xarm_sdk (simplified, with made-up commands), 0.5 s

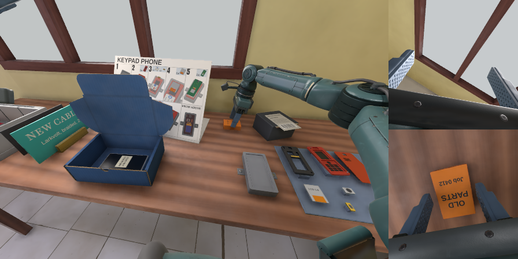R 592 -327 38, 8 18 -98, 93 -38 0, 64. L 463 176 415, 67 -62 41, 70 71 -7, 110. Base. Head -14 35. Camera 114 -22 369, 79 -20 -58, -25 -97 0
right.set_servo_cartesian([591.8, -326.7, 37.9, 179.8, -11.2, 67.8])
right.set_gripper_position(496)
left.set_servo_cartesian([462.7, 176.0, 415.4, -9.9, 65.3, -53.7])
left.set_gripper_position(850)
base.move(0.0, 0.0, 0.0)
head.move(-14.3, 35.5)

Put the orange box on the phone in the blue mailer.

right.set_servo_cartesian([591.2, -326.4, 18.5, 179.7, -11.2, 67.6])
right.set_gripper_position(474)
left.set_servo_cartesian([462.5, 175.8, 415.5, -10.0, 65.3, -53.7])
base.move(-0.2, 0.0, 0.0)
